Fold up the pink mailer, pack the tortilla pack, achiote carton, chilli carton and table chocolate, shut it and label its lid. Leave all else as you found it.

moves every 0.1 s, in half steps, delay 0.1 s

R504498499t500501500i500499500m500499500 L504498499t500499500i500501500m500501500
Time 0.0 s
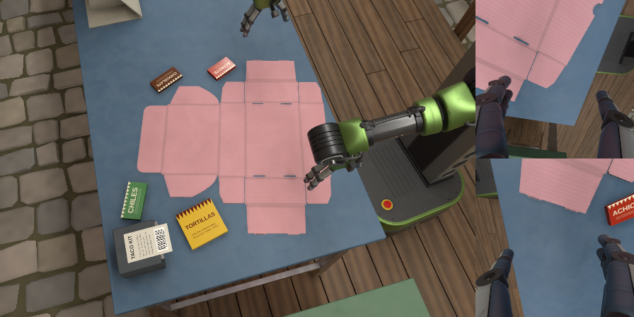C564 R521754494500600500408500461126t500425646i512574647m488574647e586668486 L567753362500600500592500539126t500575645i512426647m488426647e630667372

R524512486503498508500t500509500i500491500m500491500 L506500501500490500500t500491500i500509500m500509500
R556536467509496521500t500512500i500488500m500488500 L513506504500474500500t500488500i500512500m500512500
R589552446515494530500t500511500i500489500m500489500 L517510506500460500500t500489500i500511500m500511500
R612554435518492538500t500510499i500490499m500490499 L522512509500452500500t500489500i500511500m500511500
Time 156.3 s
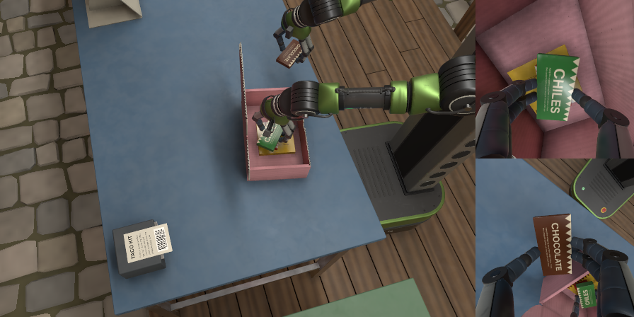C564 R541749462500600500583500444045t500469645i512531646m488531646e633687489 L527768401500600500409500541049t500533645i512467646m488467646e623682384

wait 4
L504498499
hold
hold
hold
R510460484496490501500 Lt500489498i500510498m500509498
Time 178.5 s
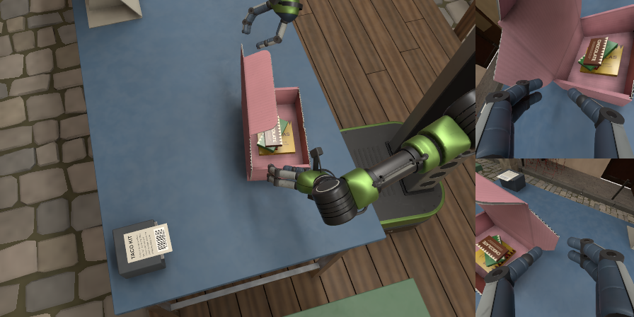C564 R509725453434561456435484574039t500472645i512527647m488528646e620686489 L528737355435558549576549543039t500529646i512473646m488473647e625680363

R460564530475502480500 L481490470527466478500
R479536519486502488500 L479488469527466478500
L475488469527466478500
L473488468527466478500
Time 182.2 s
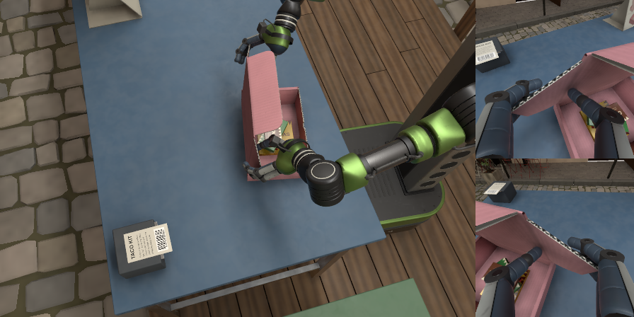C564 R506734435428561468458498591040t500472645i512528647m488529647e623686486 L512734363423561520527502596040t500529646i512472646m488471647e629683370

R513500494496542501500t500502500i500498500 L512500510502458502500
R516500496496544501500t500505499i500495499m500495499 L514500510502456502500m500504500
R518500495496546501500t500504499i500496499m500496499 L515500508502454502500
R518500497498548500500t500502500i500498500m500498500 L517500508502454502500
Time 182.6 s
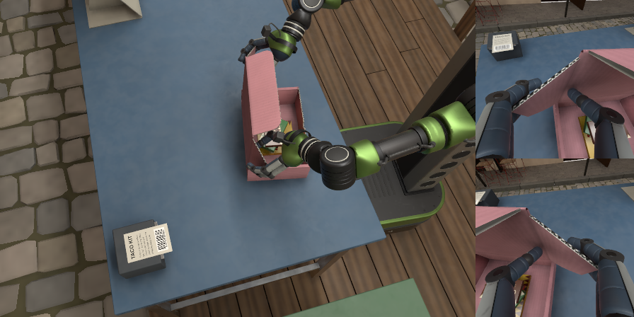C564 R508734435422561484480499598036t500474645i512526646m488528646e629687487 L514734364421561502504501600040t500529646i512472647m488472647e639685375

R519500495498548500500t500499500i500501500 L520500509502452502500m500503499
R520498485498546502500m500501500 L517500520502452502500t500499499
R520496469496544503500t500498500 L513498534502454502500
R517494455496534503500t500498501i500501501 L509496545502464502500
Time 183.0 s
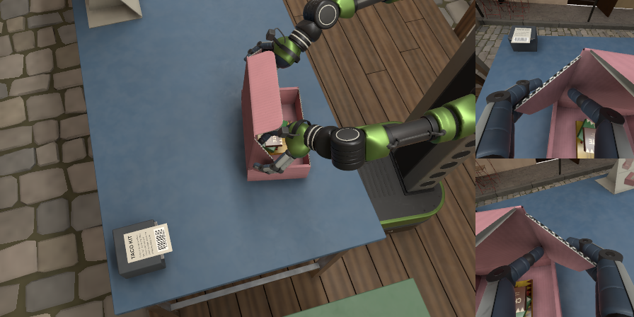C564 R510735434421561505505499600036t500474645i512526646m488529647e631687488 L516734366423561483478500598038t500528645i512473647m488473646e647686379

R510494448496524503500t500498501i500502501m500498500 L503496550503476504500
R505494451 L499498549500488502500t500501501m500502500
R501498455498504502500t500499500m500496500 L497500545500498502500
R500498462500498500500 L494500539500504500500
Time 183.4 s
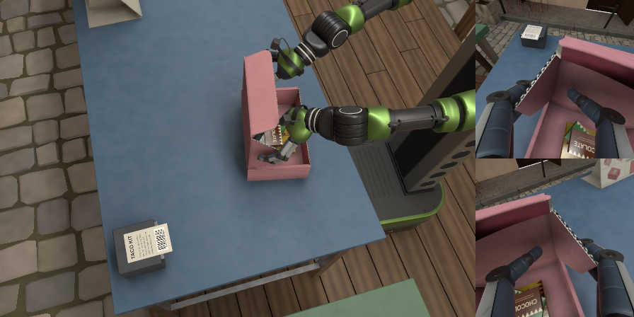C564 R512734427422561514518501598041t500472646i512528647m488532647e628687485 L517734373425560473465499594040t500529645i512473647m488471647e649687380

R499498468500496500500m500493499 L495500533
R498498476500496500500m500492499 L496500525500504500500m500505499
Ri500498499 Li500501499m500505499
Ri500497499m500493499 Li500502499m500505499
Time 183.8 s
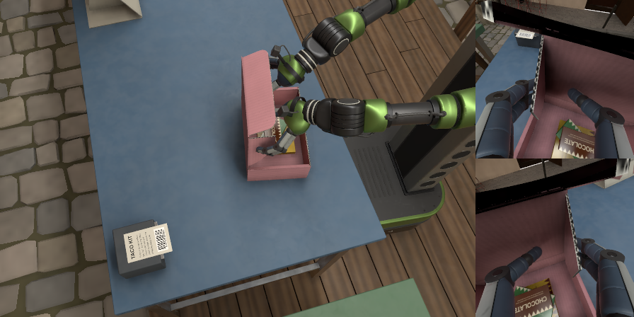C564 R512734422421560512517501599041t500471645i512530647m488529647e627686484 L516734377424560475467499594041t500529646i512471647m488471647e649687380

Li500503499m500505499
Ri500496499
Li500504499m500505499
Ri500496499
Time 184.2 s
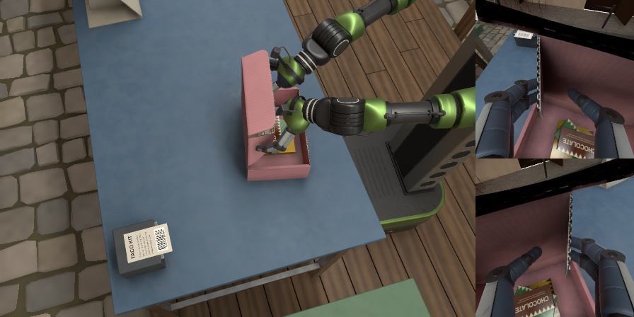C564 R512734422421560512516501599039t500471645i512529647m488527647e626686484 L516734378424560475467499595041t500529646i512470647m488472647e649687380

Ri500496499 Li500505499
Ri500495499
R501498504500498500500t500496500i500499499m500501499 L502498498500502500500t500503500i500501499m500500499
R502498528500494500500 L509498476500506500500m500499500
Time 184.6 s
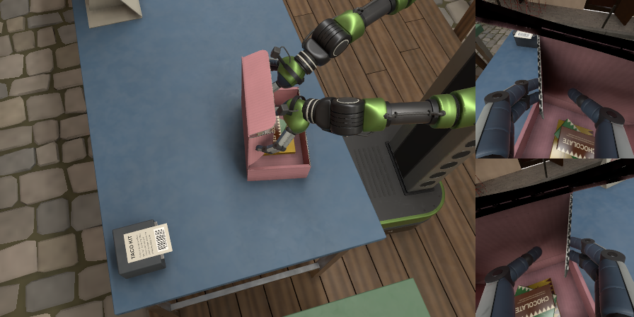C564 R512734422421560512516501599039t500471645i512529646m488526647e627686484 L516734378424560475467499595040t500529646i512471647m488473646e649687380

R506498556502488500500t500497500i500500499m500502499 L517496451500514500500i500500499m500498500
R517498572502476500500i500501500m500502500 L529498437498526500500
R533500574502464500500i500502501 L545498435498538500500i500498501m500499500
R565500567502454502500i500502501m500501500 L573500445498546500500
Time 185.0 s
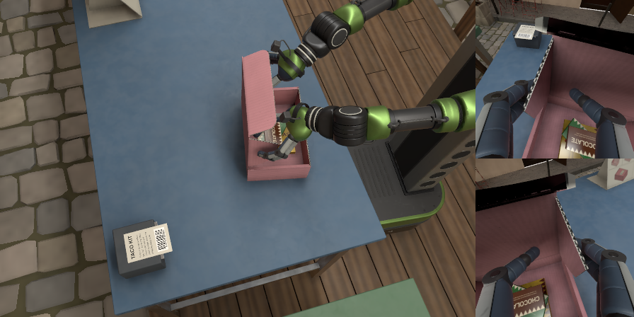C564 R513735429421561506508500600044t500468645i512529646m488529646e633687489 L518734371423561482476499597044t500532646i512471646m488471646e650687379

R586498560503450504500m500501500 L596500453496548501500m500499500
R572492548507450507500i500501500 L583498463488546504500i500499500m500499500
R540488538514452510500 L554492470479542509500m500499500
R511486533520454513500 L524490472473540512500
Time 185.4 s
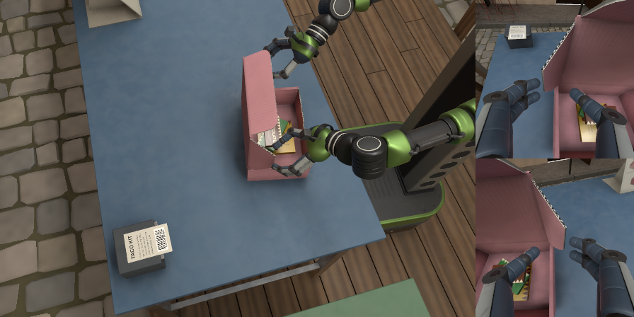C564 R524734439421560487482497598045t500468645i512531647m488530646e645686493 L531734364419559500502503600045t500532646i512469647m488470646e654687380

R494488529522456513500 L506492473472540514500
R488490528522458515500 L502492473470540515500
R488492528522458515500 L500492474472540514500
R490492528522456515500 L502492475472542514500
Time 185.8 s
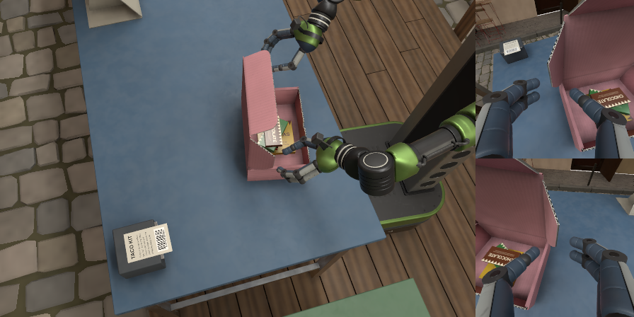C564 R523733443421556474459484590046t500468645i512531647m488530646e643686491 L532733360416553509523519596046t500532646i512469647m488469646e650687378

R492492527520456515500 L502492475474542514500
R489494524518456515500 L498492476476544514500
R487498522518454515500 L496494474478544513500
R487500520518454513500 L492496477478544513500
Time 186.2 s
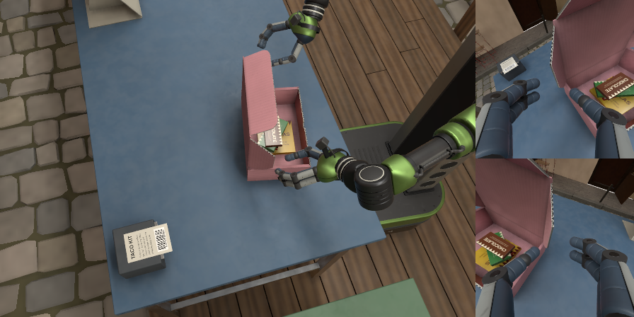C564 R522732447424553461441470575046t500468645i512531647m488530646e638687489 L532731356415548522542535584046t500532646i512469647m488469646e643686373

R485500520518454513500 L491496477479546511500
R487500518516454514500 L487496480479546511500
R486500516516454514500 L485496480481548511500
R484502515514454514500 L481496483481548509500
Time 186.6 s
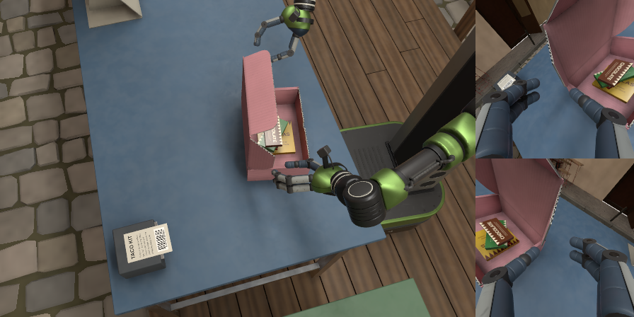C564 R519732449432551448427459554046t500468645i512531647m488530646e629687488 L530731353420546538558547567046t500532646i512469647m488469646e634684367

R479502511514454514500 L477496483481548509500
R475502510514454514500 L474498486483548507500
R473502506514452512500 L468498491482548505500
R470500501514452512500 L461498496482548503500
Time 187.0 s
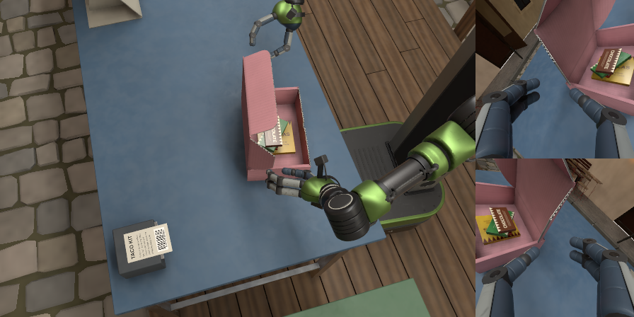C564 R516732450443551435420449531046t500468645i512531647m488530646e618686489 L526731350429547553570556544046t500532646i512469647m488469646e623679359

R465498495516452512500 L453496499482548501500
R454492489518452509500 L444496504482548499500
R447488484518456509500 L441496509481546497500
R459488486513468506500 L455496511486534498500
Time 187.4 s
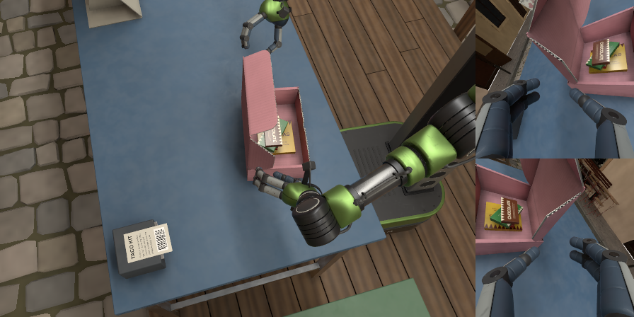C564 R510732449458553427418442505046t500468645i512531647m488530646e603682489 L519731350445552565578559519046t500532646i512469647m488469646e606668352

R476492491 L475496508
hold
hold
L504494501498500500500
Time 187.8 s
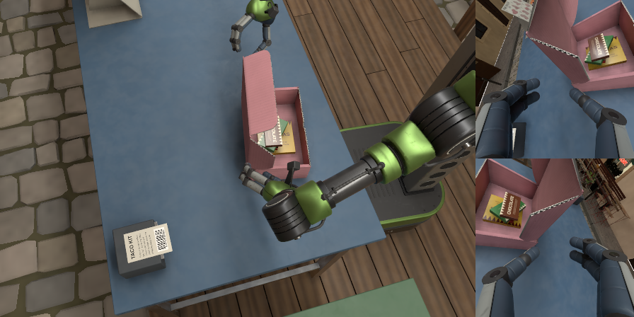C564 R506731448465556425420441493046t500468645i512531647m488530646e598680488 L514731351453555569580559507046t500532646i512469647m488469646e600664351

hold
hold
hold
hold
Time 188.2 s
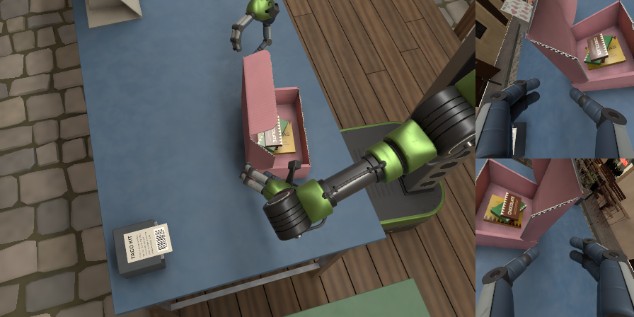C564 R506731448465556425420441493046t500468645i512531647m488530646e597680488 L514731351453556568580559507046t500532646i512469647m488469646e600664351

hold
hold
L506496501
hold
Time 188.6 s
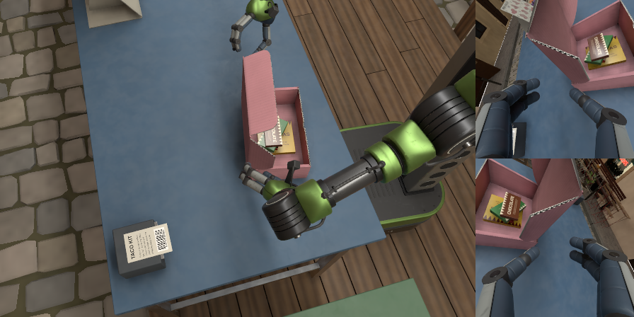C564 R506731448465556425420441493046t500468645i512531647m488530646e598680488 L514731351453556568580559506046t500532646i512469647m488469646e600664351

hold
hold
R499498468497502496500 L497500533501494496500
R499498437497506494500 L491500562505490493500
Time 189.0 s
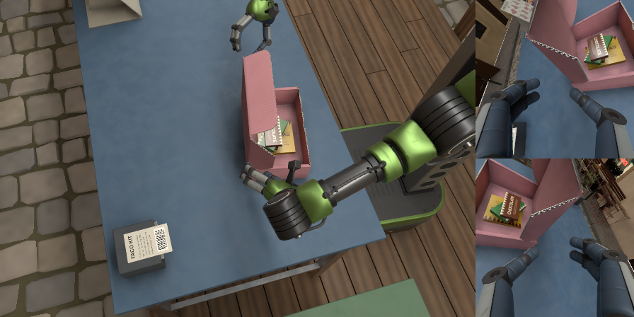C564 R506731447465556425420441493046t500468645i512531647m488530646e597680488 L514731351453556568580559507046t500532646i512469647m488469646e600664352

R502498419497506494500 L490500580
R506498420 L492500580
R512498429500498502500 L497498573498502502500
R517500439503492508500 L504500566497508507500
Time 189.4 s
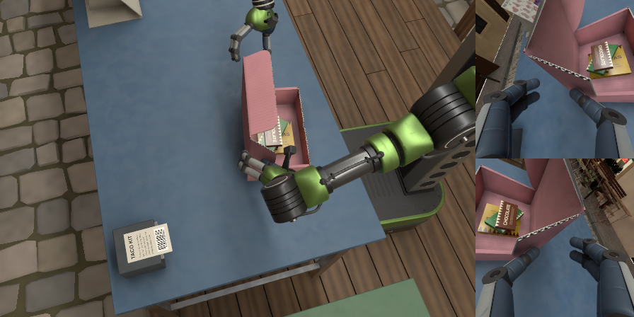C564 R506731436464556425418443496046t500468645i512531647m488530646e597680485 L512731363452556567582557511046t500532646i512469647m488469646e602668358

R524502456505484518500 L515502548492516515500
R533506475506476527500 L527506532490524526500
R539508490507472533500 L535508519487528532500
R540510496510470537500 L540510512485530535500t500501500
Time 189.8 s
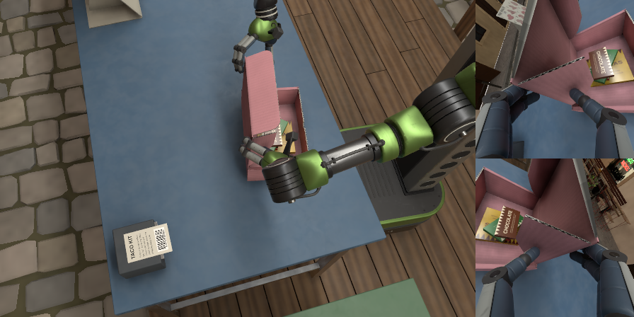C564 R509732429466555424425435487046t500468645i512531647m488530646e601681483 L514732370453555569577564501046t500532646i512469647m488469646e608673362

R542512498510468537500 L542512512483532537500
R540512498510468539500i500499500 L540512510483532537500i500501500
R540512500510468539500 L540514510483532537500
R540514500510468539500 L542514510483532537500i500502500
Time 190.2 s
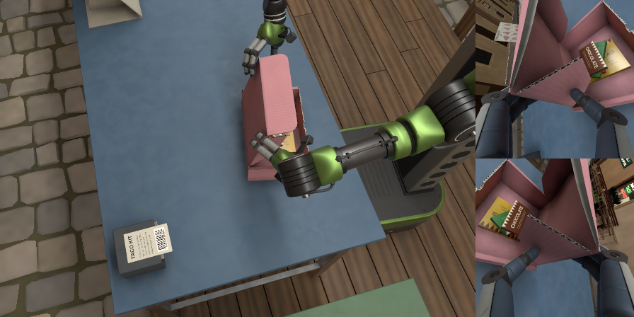C564 R515734429468552421443423472047t500467645i512532647m488530646e609684484 L520734372455552572561577483048t500533646i512468647m488469646e616677365

R543522502508472541500i500498500 L542522508484528539500t500499499
R543530504507474544500 L543530506484526543500
R543536506505476546500t500502500 L545536503486524545500
R543538506505478548500t500503499m500499500 L545538503486522545500t500495499i500504499m500503499
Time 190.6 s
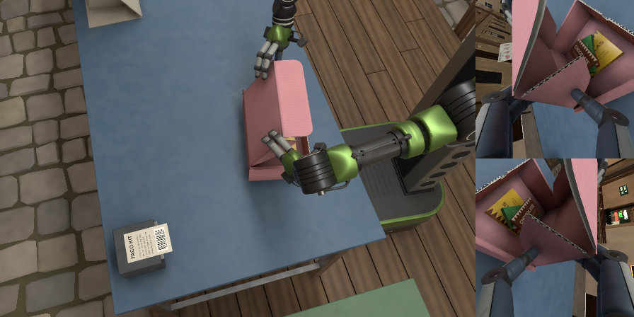C564 R522737429470549418466414461048t500466646i512533647m488530646e618686485 L527737373455549575540586468049t500534645i512467647m488469646e626682369

R543540506505478548500t500506499i500495499m500496500 L543540504488522544500t500491499i500507499m500506499
R541540506505480546500t500507499 L541540504488520544500t500489498i500509498m500507499
R531530505503484534500i500494499 L531530501491514532500t500492499
Rt500504500 L520518501495508519500i500507499
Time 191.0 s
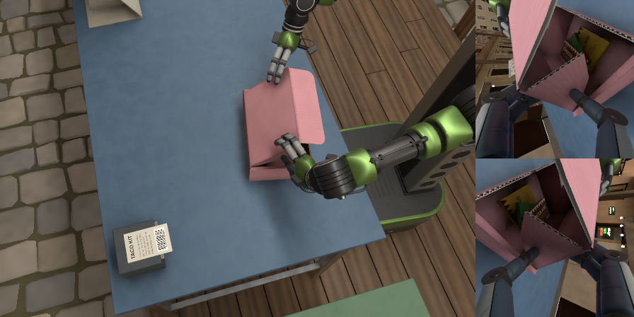C564 R528743430468543416493410457044t500469645i512532646m488527646e628687488 L533743373453543577515590459040t500529644i512469646m488475646e634684371

Rt500502500i500496500 Lt500498500i500506499m500500501
Rt500501500m500501500 Lt500500501i500505500m500499501
Rt500501500i500497500 Li500504500m500498501
Lt500500501m500498500
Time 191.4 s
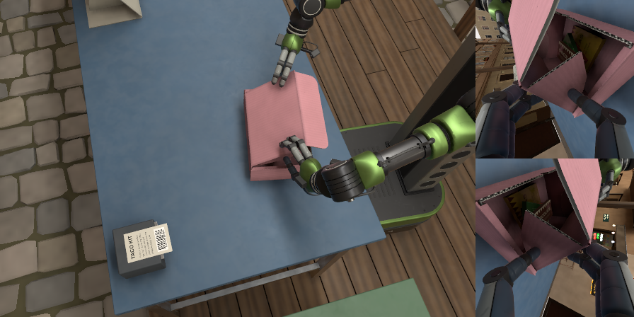C564 R529745430468542415499410456043t500469645i512532647m488527646e629687488 L534745373453542578509590457040t500529645i512469647m488475646e636685372

Ri500498500m500501501 Lt500501500i500503499m500498500
Ri500496499 Lm500498500
R508498501t500503499i500495499m500499500 L497502496505496495500
R514498502 L495506491511492490500
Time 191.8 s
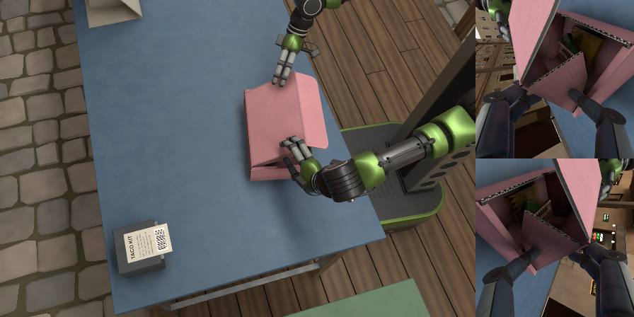C564 R529745430468542415500410456044t500468646i512532647m488528647e630687488 L534745373453542578509590457042t500530645i512469647m488473646e635685372

Rt500504499m500498499 L492510485516490485500i500502500m500499500
R509498505i500495499 L492512485518488485500
R502492526 L494514489
R500486553t500504500i500494499m500499500 L499514494507494493500t500501500i500499500m500497500
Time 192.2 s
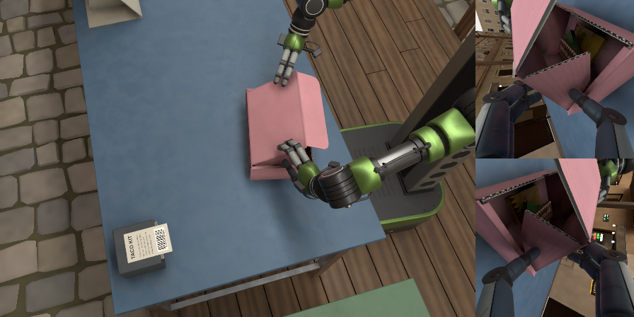C564 R531745430468542415499410456043t500469645i512531647m488526646e631687488 L533746371451539578518592465042t500530645i512470646m488472646e631683369

R497480573 L502516498i500501500m500499500
R499476577500502500500i500497500 L502516502
R512460553500514498500t500497501i500502501m500504501 L502514502500500500500m500501500
R527446520501528494500
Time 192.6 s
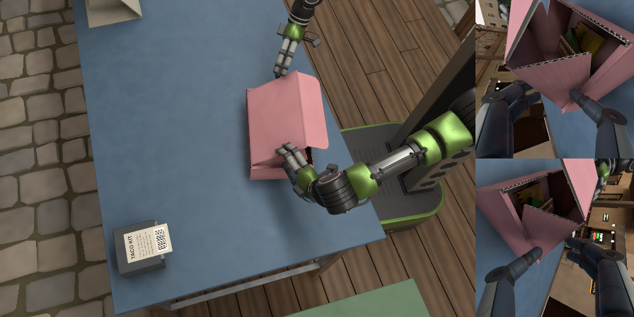C564 R530742441467542415499410456036t500473645i512526646m488526646e634687489 L533749370451538578520592468045t500531645i512467647m488471646e630683368

R526452500501526494500
R519470495t500499500i500501500m500501500 Lt500501501
hold
hold
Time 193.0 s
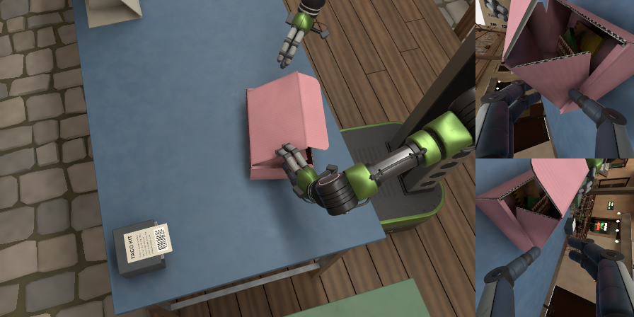C564 R534735442458544420491411456042t500469646i512529647m488529647e640686489 L533749370451538578520593468044t500529645i512466647m488472646e629683368

hold
hold
L502498502
hold
